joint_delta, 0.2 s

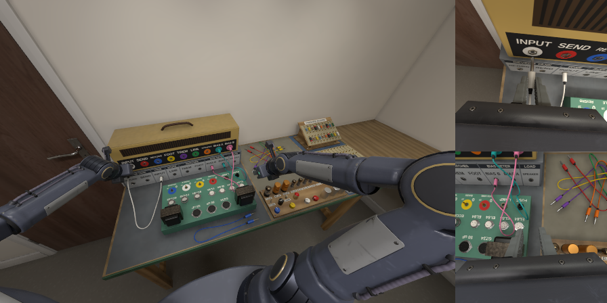R joints 55 3 44 123 -18 18 -12, 455 -288 205, 59 9 -80, 15 -99 0, 28. L joints 44 47 60 88 -82 49 39, 638 300 168, 58 0 -82, 1 -100 1, 12. Torso joints 523. Base. Head -16 41. Camera 53 -23 725, 72 -21 -66, -28 -96 0

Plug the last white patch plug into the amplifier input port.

L488511495478502505489488 B500500500 E501500
